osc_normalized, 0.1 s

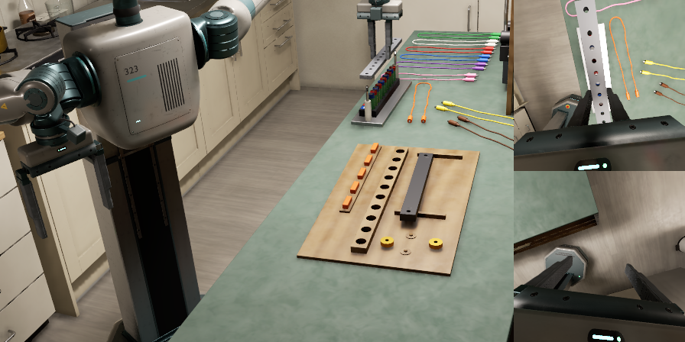R 456 -392 268, 0 0 -100, 0 -100 0, 128. L 140 780 175, 0 -1 -100, 89 45 -1, 36. Base. Camera 1668 -799 960, -73 50 -47, 61 78 -11

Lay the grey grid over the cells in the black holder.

[0.000, 0.000, 0.000, 0.000, 0.000, 0.000, -1.00, -0.003, 0.000, -0.027, 0.000, 0.000, 0.000, 0.99, 0.000, 0.000, 0.000]
